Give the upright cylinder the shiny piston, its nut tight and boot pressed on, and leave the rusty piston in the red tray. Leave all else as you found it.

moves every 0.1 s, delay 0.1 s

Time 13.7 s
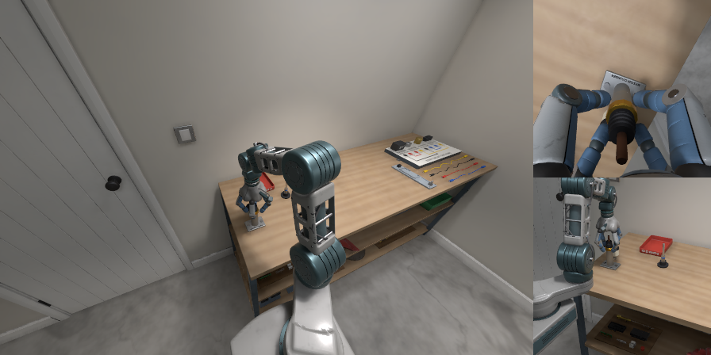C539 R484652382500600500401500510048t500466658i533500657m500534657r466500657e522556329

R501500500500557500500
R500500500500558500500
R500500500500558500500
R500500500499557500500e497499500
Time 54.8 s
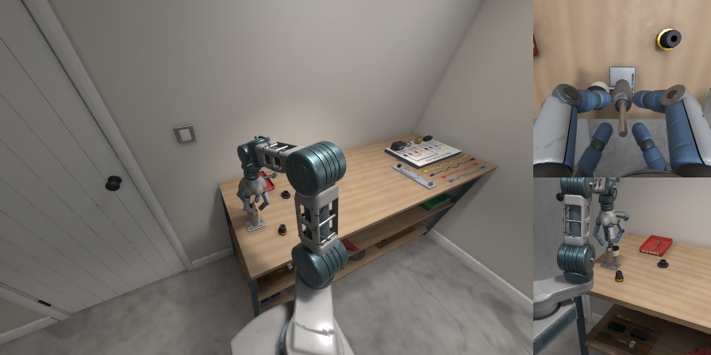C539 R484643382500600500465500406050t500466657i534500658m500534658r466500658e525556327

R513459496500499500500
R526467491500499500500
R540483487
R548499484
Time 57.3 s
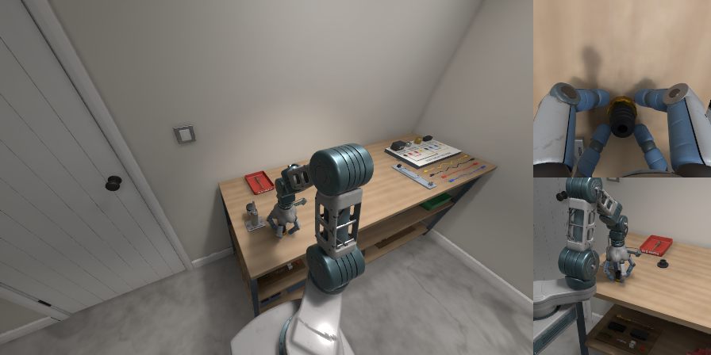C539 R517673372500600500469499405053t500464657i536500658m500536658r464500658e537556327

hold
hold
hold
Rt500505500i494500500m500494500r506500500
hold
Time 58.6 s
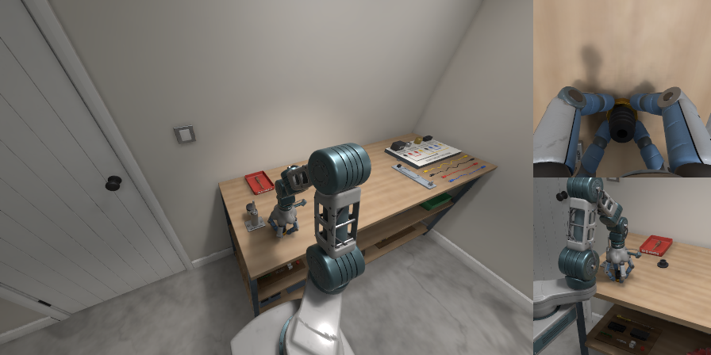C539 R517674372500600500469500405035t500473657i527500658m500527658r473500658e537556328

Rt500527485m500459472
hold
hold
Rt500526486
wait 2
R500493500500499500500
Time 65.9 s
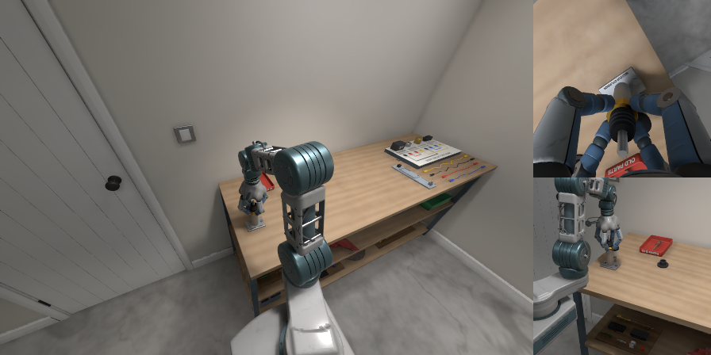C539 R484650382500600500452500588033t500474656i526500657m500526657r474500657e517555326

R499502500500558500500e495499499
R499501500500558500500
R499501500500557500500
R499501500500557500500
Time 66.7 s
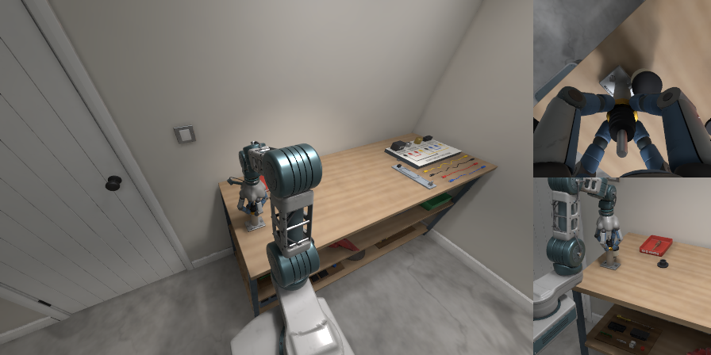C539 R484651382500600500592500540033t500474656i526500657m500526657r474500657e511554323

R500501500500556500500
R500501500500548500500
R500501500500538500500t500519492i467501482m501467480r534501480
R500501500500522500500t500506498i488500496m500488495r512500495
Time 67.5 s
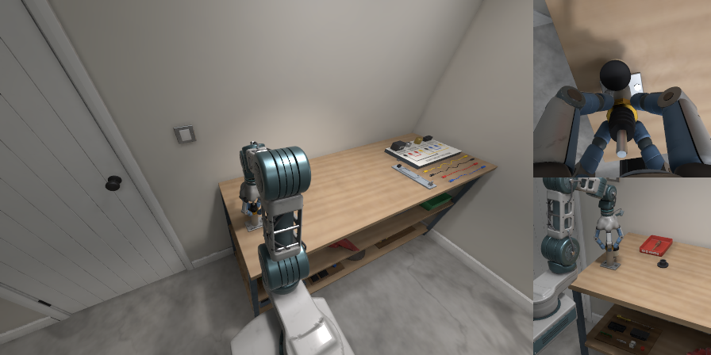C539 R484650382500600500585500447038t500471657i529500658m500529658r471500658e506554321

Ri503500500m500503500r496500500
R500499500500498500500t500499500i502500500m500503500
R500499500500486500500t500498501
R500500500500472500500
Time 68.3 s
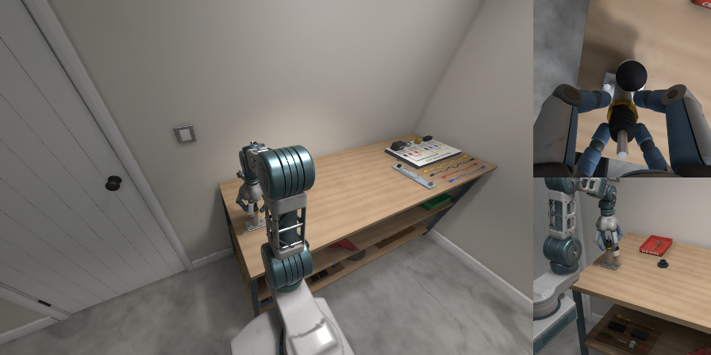C539 R484651382500600500600500501048t500467658i533500658m500534658r467500658e508554322

R501500500500442500500
R500500500500442500500
R500500500500443500500
R500501500500443500500
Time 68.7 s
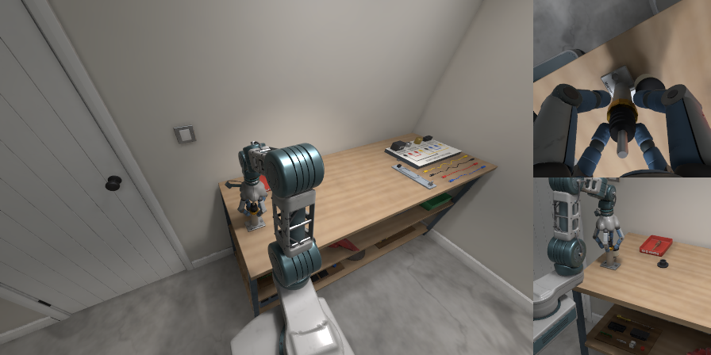C539 R484651382500600500566500575048t500466657i533500658m500534658r467500658e513554324

R500501500500442500500
R500500500500442500500
R500500500499443500500
R500500500499443500500
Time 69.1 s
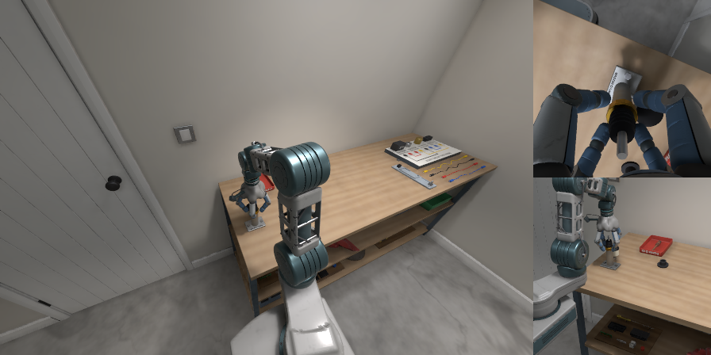C539 R484651382500600501488500599048t500466657i533500658m500534658r467500658e516554325

R500500500500443500500
R500500500500443500500
R500500500500443500500
R500501501500442500500
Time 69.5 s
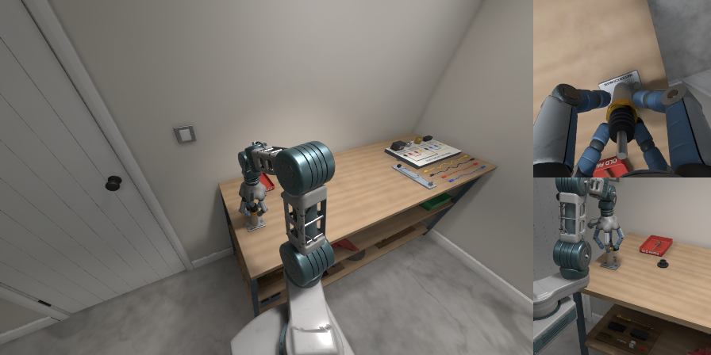C539 R484651382500600500418500558048t500466657i533500658m500534658r467500658e519555327

R500500500500442500500
R500500500500443500500
R500500500500443500500
R500500500500444500500t500505500i494500500m500495500r506500500
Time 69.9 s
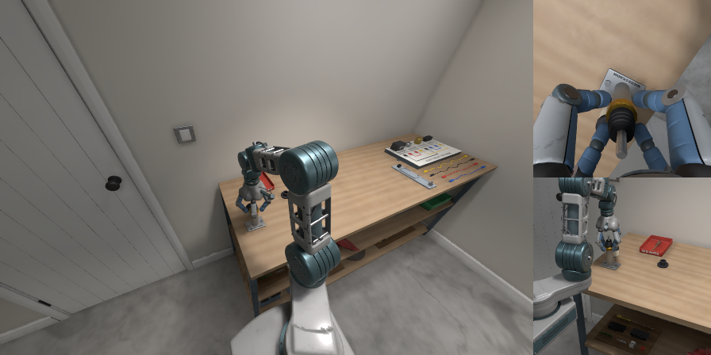C539 R484651382500600500402500478048t500466657i533500658m500534658r467500658e521555328

R500500500500452500500
R500500500500463500500t500505500i494500500m500495500
R500500500500479500500t500505500i499500500m500495500r506500500
R500500500500492500500t500502500m500495500r501500500
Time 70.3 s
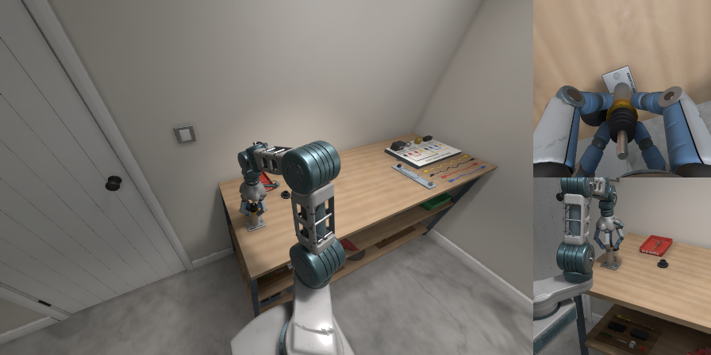C539 R484651382500600500439500421040t500471658i529500658m500530658r471500658e522556329

Rt500505498i490500496m500493497r508500497
Rt500515493i474500488m500477489r523500489
R500500500500503500500t500521489i465500481m500469482r532500482
R500500500500514500500i467500482
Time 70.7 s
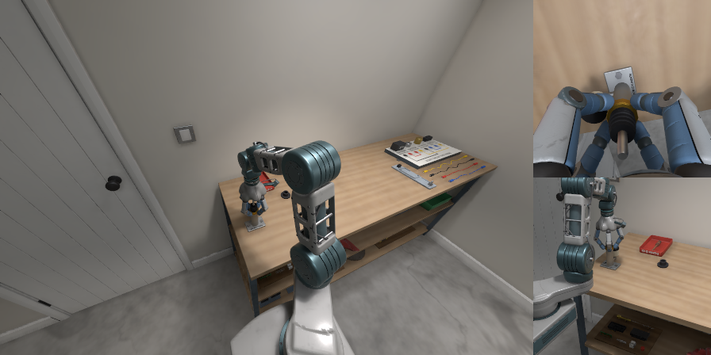C539 R484651382500600500445500416036t500473657i528500658m500527657r473500658e523556329

R500500500500528500500
R500500500500542500500
R500500500500552500500t500522489i464500479m500466480r534500479
R500499500500557500500t500524487i461500475m500463477r538500476e499499498
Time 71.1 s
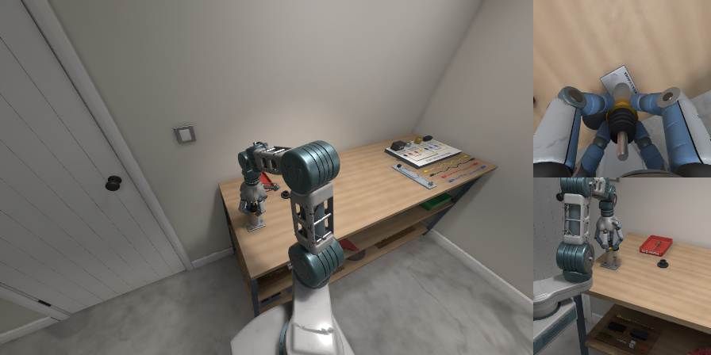C539 R484651382500600500419500442034t500474657i527500658m500527657r474500657e522556329

R501499500500558500500t500527485i458500471m500460473r541500472
R501499500500558500500
R501499500500558500500
R501499500500557500500i458500472
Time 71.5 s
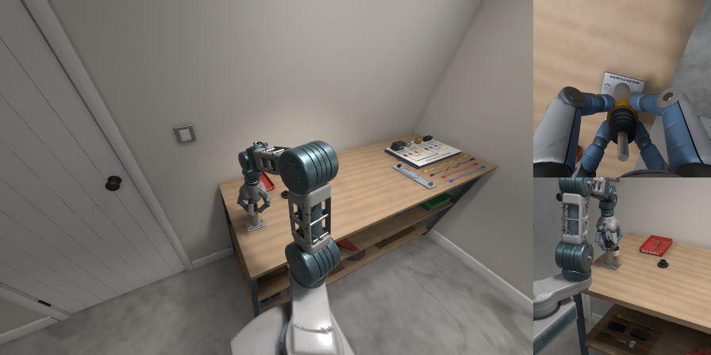C539 R484651382500600500402500521034t500474656i527500657m500527657r474500657e521555328

R501499500500557499500
R501499500500558499500
R502499500500558500500
R502499500500558500500
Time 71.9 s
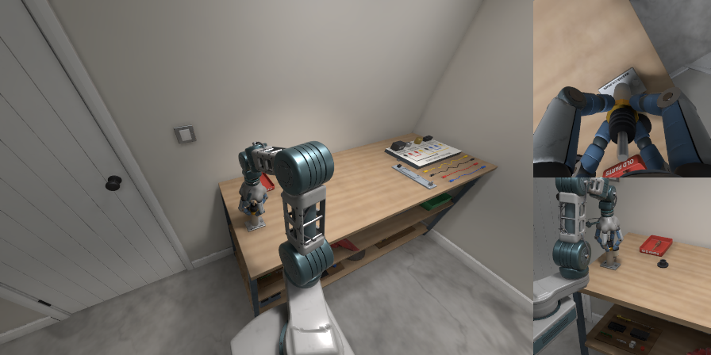C539 R485651382500600500450500587034t500474656i527500657m500526657r474500657e518555326

R501499500500558500500
R501499500500558500500
R501499499500558500500
R501499499500557500500
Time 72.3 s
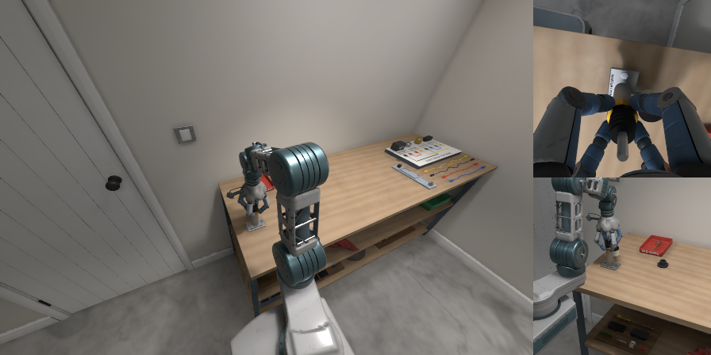C539 R485651382500600500531500595034t500474656i527500657m500526657r474500657e515554324

R501499499500557500500
R501499499499558500500e494500498
R501499499499558500500
R501499499500557500500
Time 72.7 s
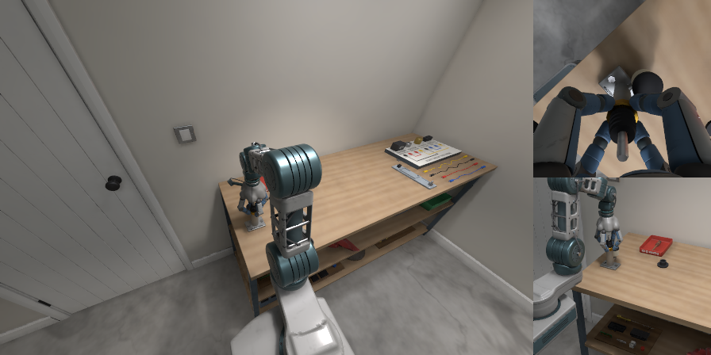C539 R485652382500600500592500540034t500474656i527500657m500526657r474500657e511554323

R500499499500556499500
R500499499500548500500
R501499499500537500500t500520490i466500481m500468482r532500481
R501499499500521500500t500507497i488500495m500488495r512500495
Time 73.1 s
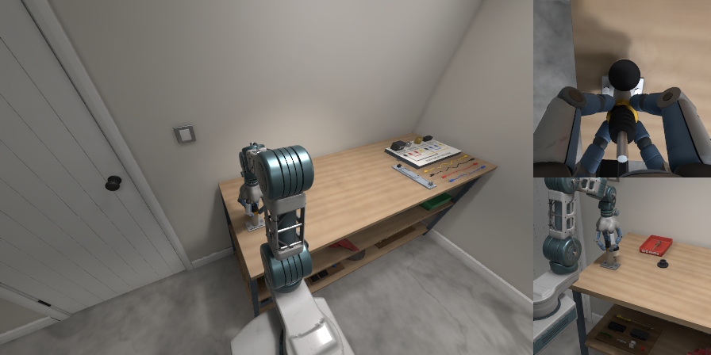C539 R484652382500600500593500464034t500474656i527500657m500526657r474500657e507554321

R500499499499508500500t500499500i501500500m500501500r499500500
Rt500497500i503500500m500503500r497500500
Rt500496500i505500500m500505500r495500500
hold
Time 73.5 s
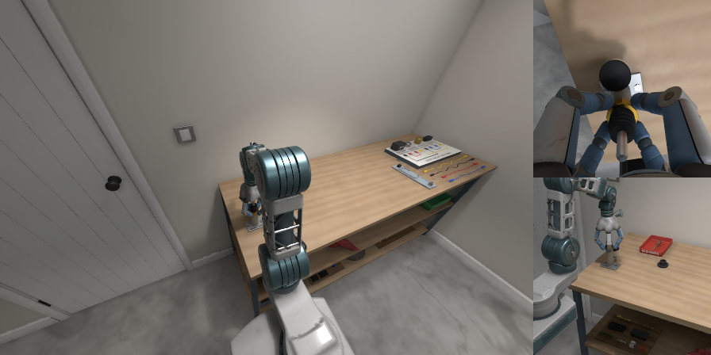C539 R484651382500600500585500447038t500471657i529500658m500528657r472500658e506554321

Rt500498500
Ri502500500m500502500r498500500
Rt500499500r498500500
Rt500498501
Rm500501500
hold
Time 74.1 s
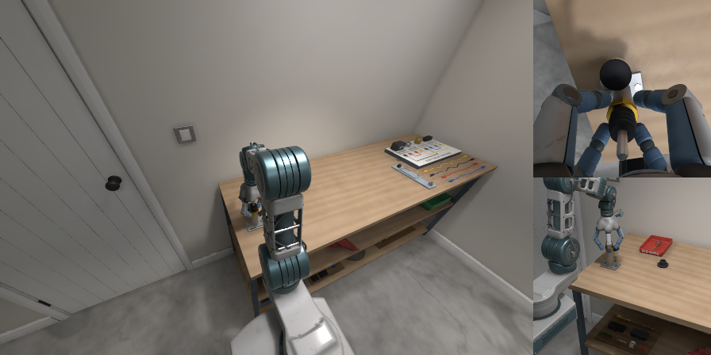C539 R484651382500600500585500447048t500466658i534500658m500533657r467500657e506554321

hold
R501499500500486500500
R501499500500471500500
R500500500500457500500
R500500501500448500500
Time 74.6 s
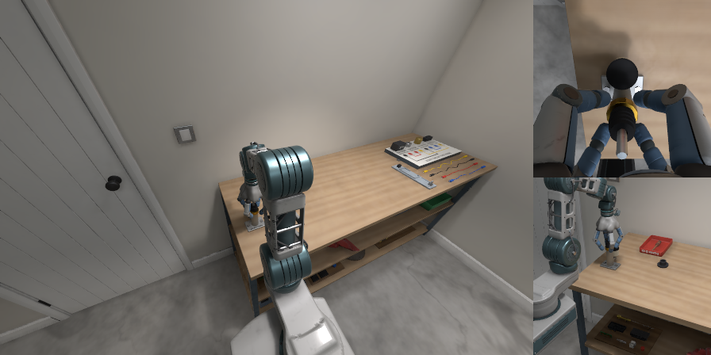C539 R484651382500600500596500472048t500466658i534500658m500534657r467500657e507554321

R500500501500443500500
R500500500500443500500
R500500500500443500500
R500500500500443500500e513501505
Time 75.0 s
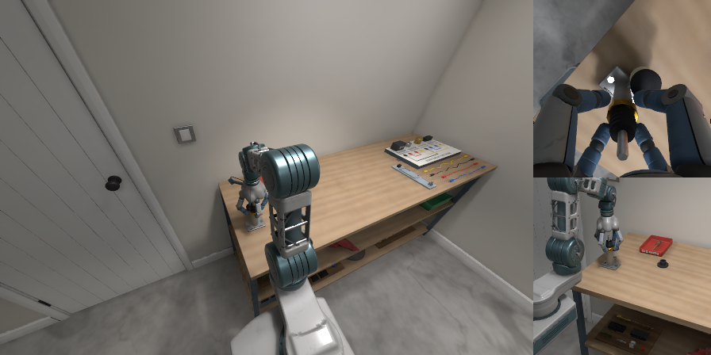C539 R484651382500600500586500551048t500466658i534500658m500534657r467500657e510554323

R500500501500442501500
R501500500500442501500
R500500500500443500500
R499500500500443500500
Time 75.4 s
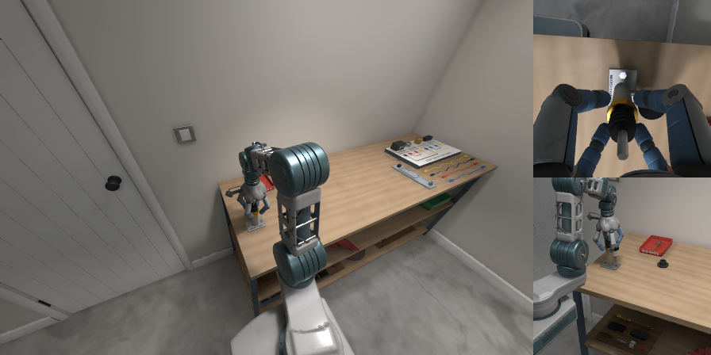C539 R484651382500600500519500598048t500466658i534500658m500534657r467500657e515554325

R500500500499443500500
R500500500500443500500
R500500500500442500500
R500500500500442500500
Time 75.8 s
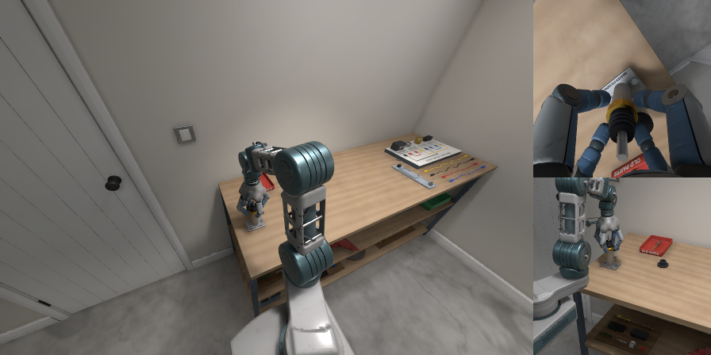C539 R484651382500600500440500580048t500466658i534500658m500534657r467500657e518555326

R500500500500443500500
R500500500500443500500
R500500500500443500500
R500500500500443500500
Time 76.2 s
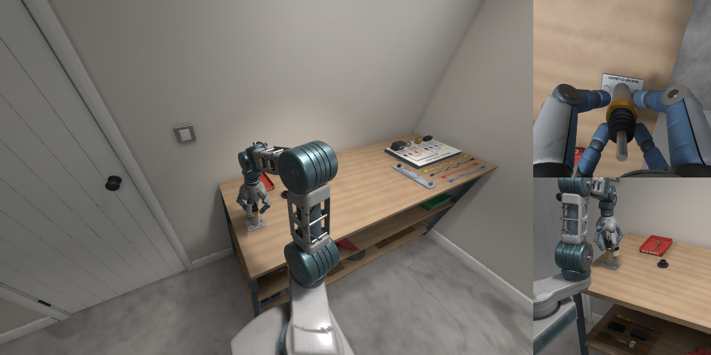C539 R484651382500600500400500509048t500466658i534500658m500534657r467500657e520555328

R500500500500443500500
R500500500500444500500t500506500i494500500m500496500r505500500
R500499500501451500500
R501500500500462500500t500506500i494500500m500496500r505500500
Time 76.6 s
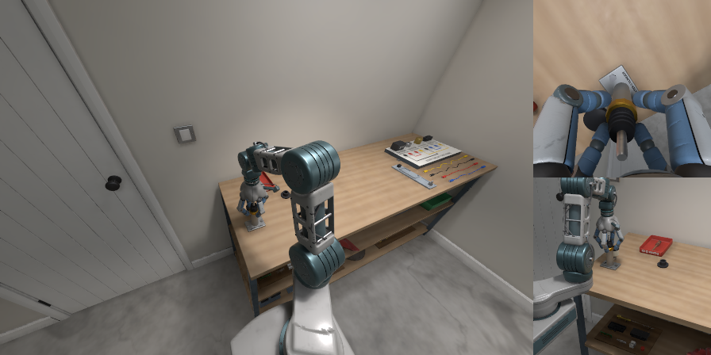C539 R484651382500600500425500434044t500469658i531500658m500532657r468500657e522556329

R500500500500479500500t500501499i494500499m500496500r505500500
Ri494500499m500496500r501500500
Ri499500499m500499500
R500500500500500500500t500512496i483500493m500485494r516500493
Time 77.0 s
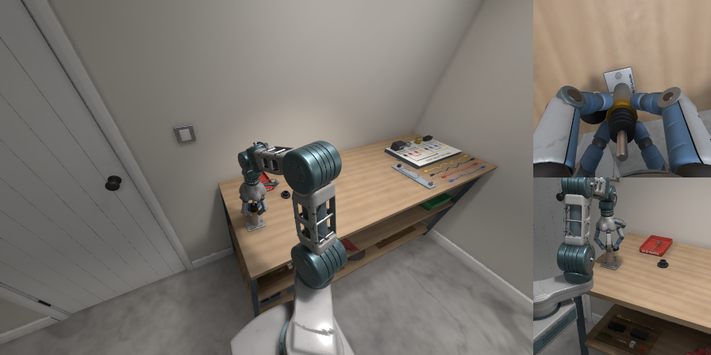C539 R484651382500600500445500417039t500471657i528500658m500529658r471500658e523556329

Rt500523490i468500482m500470484r533500483
Rt500530484i457500471m500459473r542500472
R500499500500502500500t500523488i464500478m500466480r535500479
R500499500500514500500t500520490i469500482m500471484r530500483
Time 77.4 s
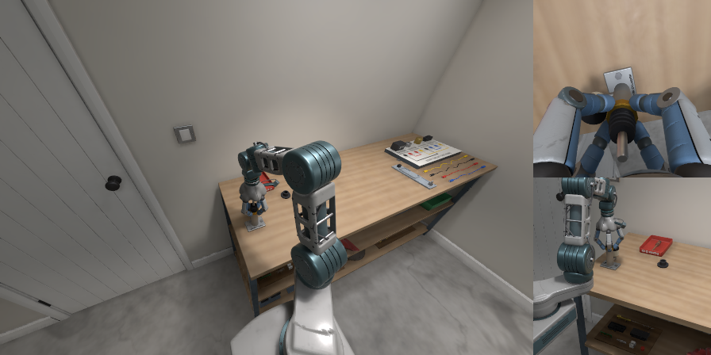C539 R484651382500600500445500417034t500474656i526500657m500527657r473500657e523556329

R500499500500529500500t500519491
R500499500500543500500
R499499500500552500500t500522489i465500479m500467481r534500480
R499499500500556500500t500525487i461500475m500464477r537500476
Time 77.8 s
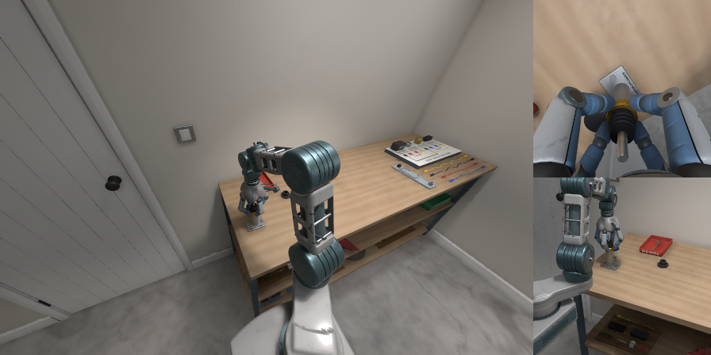C539 R484651382500600499413500451034t500474656i526500657m500527657r473500657e522556329

R499499500501557500500t500527485i458500472m500461474r541500473
R499499500500558500500
R499499500500558500500
R499499500500558500500e497499499
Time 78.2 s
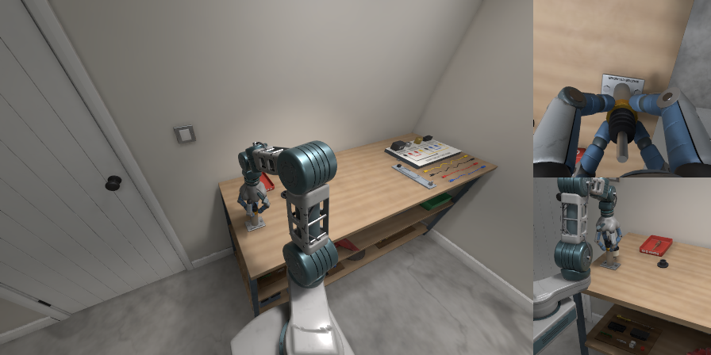C539 R484651382500600500405500531034t500474656i526500657m500527657r473500657e520555328

R499499500500557500500
R499499500500557500500
R499499500500558500500
R499499500500558500500
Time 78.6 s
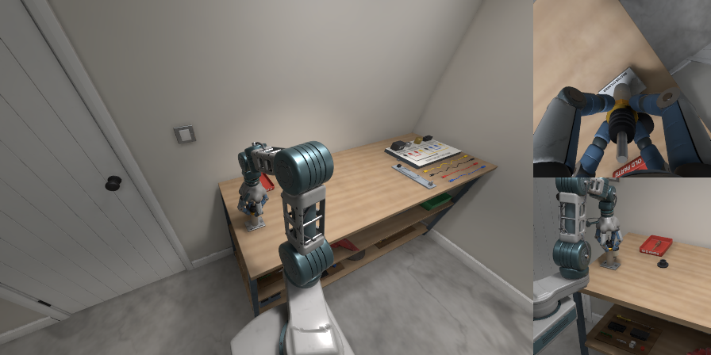C539 R484652382500600500460500591034t500474656i526500657m500527657r473500657e518555327

R499499501500557500500
R499499501500557500500
R500499500500557500500
R500499500500558500500
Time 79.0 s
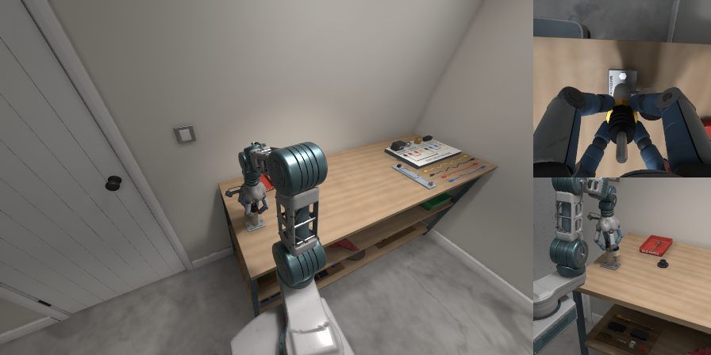C539 R484652382500600500541500591034t500474656i526500657m500527657r473500657e514555325

R500499500500558500500
R500499500500558500500
R500499500500557500500
R500499500500557500500
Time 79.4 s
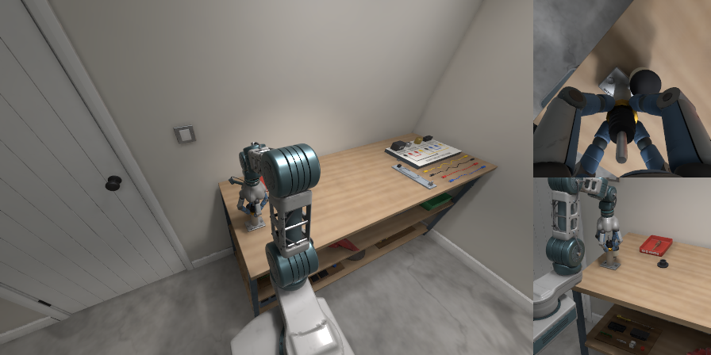C539 R484652382500600500595500530034t500474656i526500657m500527657r473500657e511554323

R500499501500556499500
R500499500500549499500
R500499500500538500500t500520490i467500481m500469482r532500481e498500498
R500499500500521500500t500507497i488500495m500489495r512500495
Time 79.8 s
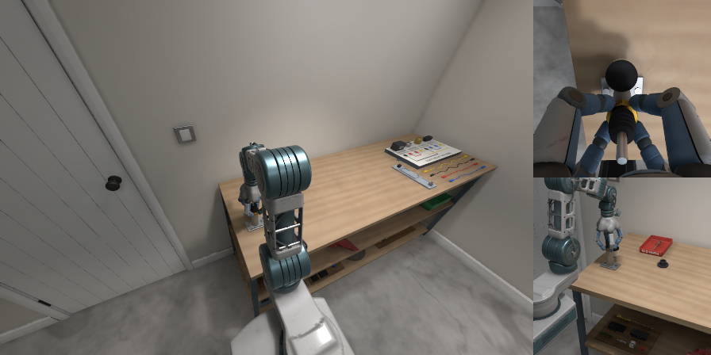C539 R484652382500600500590500457034t500474656i526500657m500527657r473500657e507554322

R500498500500507500500t500499500i501500500m500501500r499500500
Rt500497500i503500500m500503500r497500500
Rt500495500i504500500m500504500r496500500
hold
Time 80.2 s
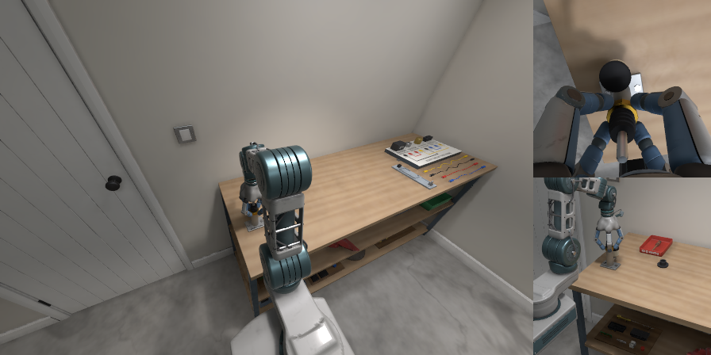C539 R484651382500600500585500447040t500471657i529500658m500530657r470500657e507554322

Rt500498500
Rt500499500i503500500m500502500r498500500
Rt500499501i503500500r498500500
Rt500498501
hold
Rm500501500
hold
R500500500500498500500
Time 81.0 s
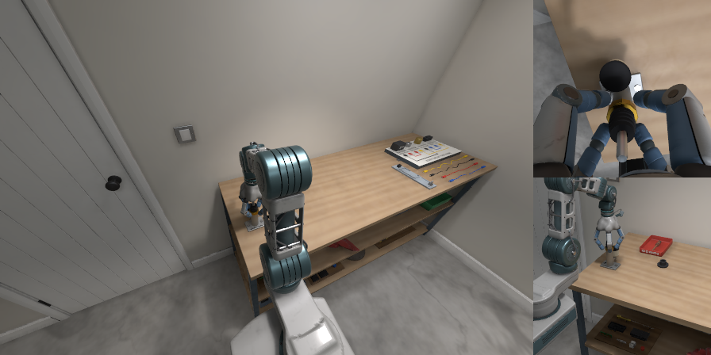C539 R484651382500600500585500447048t500467657i534500658m500533657r467500657e507554322

R500500500500486500500
R500500500500472500500
R500500500500458500500
R500500500500448500500
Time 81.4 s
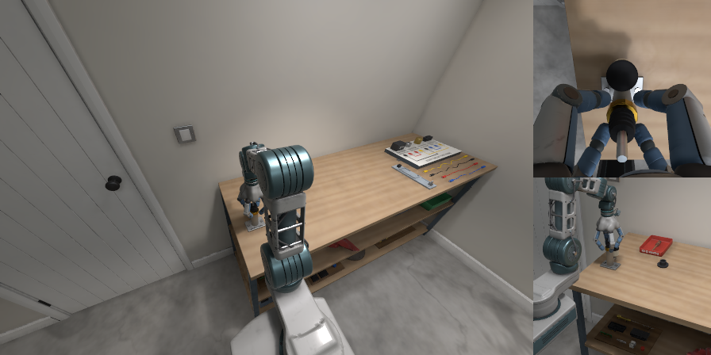C539 R484651382500600500596500472048t500467657i534500658m500534657r467500657e508554322

R501500500500443500500
R501500500500443500500
R500500500500443501500
R499500500500442501500
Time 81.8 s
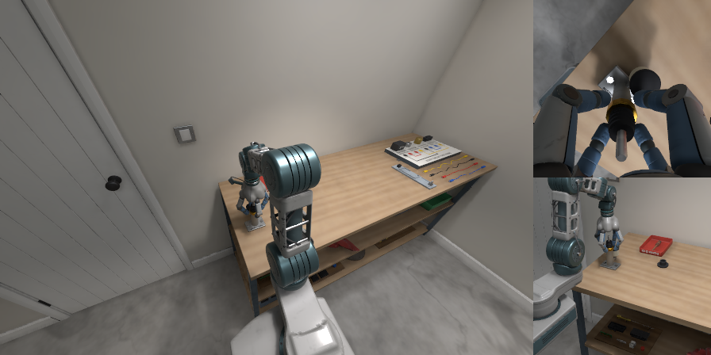C539 R484651382500600500586500551048t500467657i534500658m500534657r467500657e511554323

R500500500500442500500
R500500500500443500500
R500500500500443500500
R501500500500443500500
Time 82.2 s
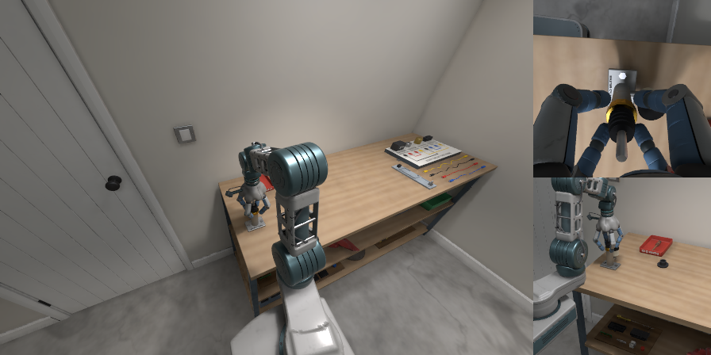C539 R484651382500600500520500598048t500467657i534500658m500534657r467500657e515554325

R500500500500443500500
R500500500500443500500
R500500500500442500500
R500500500500442500500
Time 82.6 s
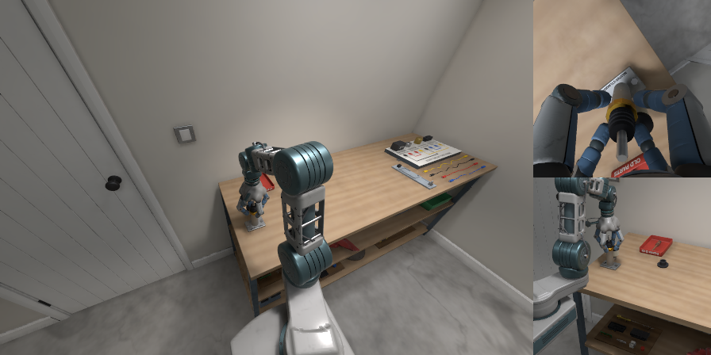C539 R484651382500600500440500580048t500467657i534500658m500534657r467500657e518555326

R500501500500443500500
R500500500500443499500
R500500500500443500500
R500500499500442500500
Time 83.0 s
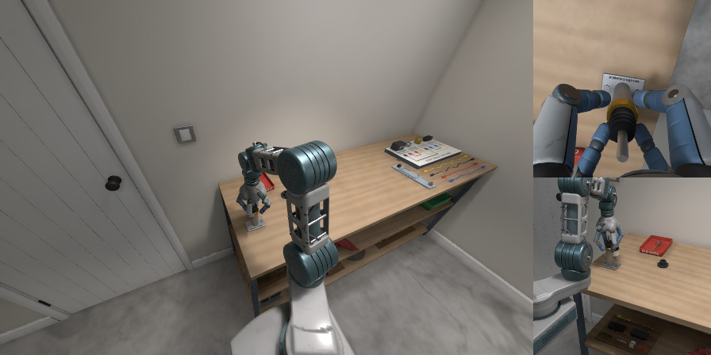C539 R484651382500600500400500509048t500466657i534500658m500534657r467500657e520555328

R500500500500442500500
R500500500500444500500t500505500i495500500m500496500r505500500
R500500500500452500500
R500500500500463500500t500505500i495500500r505500500
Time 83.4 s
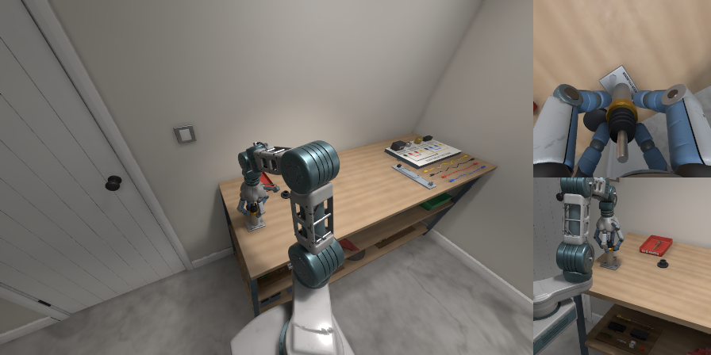C539 R484652382500600500425500434045t500469658i532500658m500532657r468500657e522556329

R500500500500479500500t500505500i494500500m500496500r505500500
Rt500503500i494500500m500496501r505500500
Rt500500499i499500500r500500499
Rt500506497i490500496m500493497r509500496
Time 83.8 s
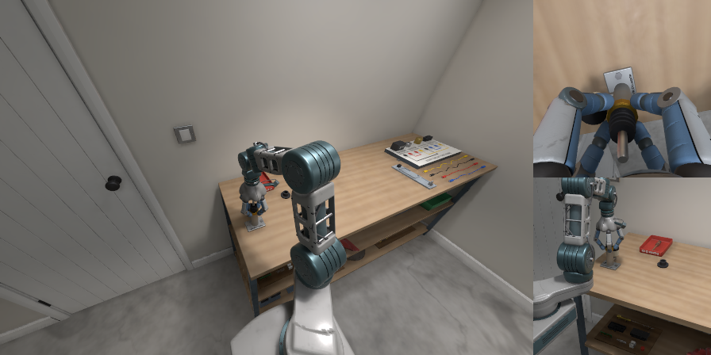C539 R484652382500600500445500416038t500472658i528500659m500529658r472500658e522556329

R500500500500502500500t500518492i474500487m500477488r526500487
R500500500500514500500t500528486i460500475m500463477r539500476
R500500500501528500500t500529484i457500471m500460473r542500472
R500499500501542500500
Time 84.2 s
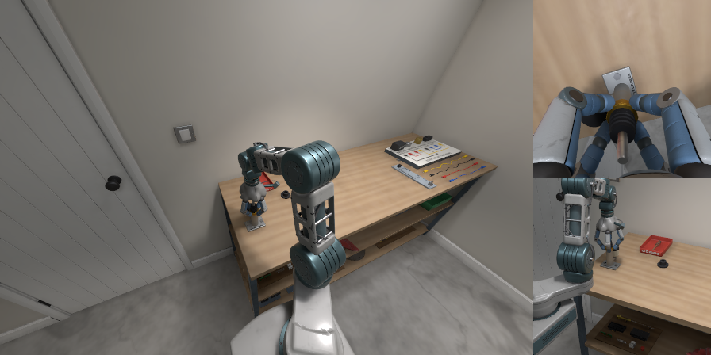C539 R484652382500600500434500425034t500474657i526500658m500527657r473500657e522556329

R500499500500552500500r541500473e499499499
R500499500500557500500
R500499500500558500500m500461474
R500499500500558500500
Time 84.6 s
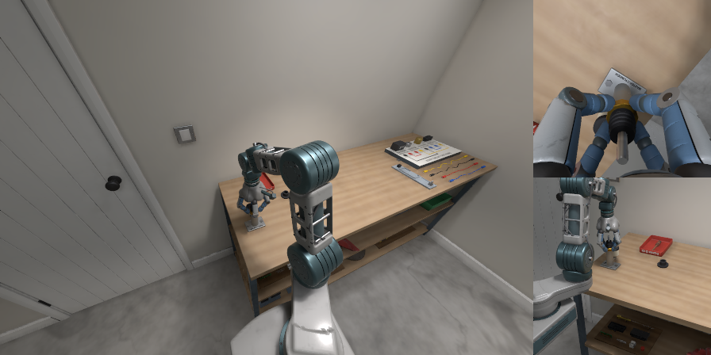C539 R484652382500600500401500490034t500474657i526500657m500527657r474500657e521556328

R500499500500557500500
R500499500500557500500
R499499500500557500500
R499499500500558500500
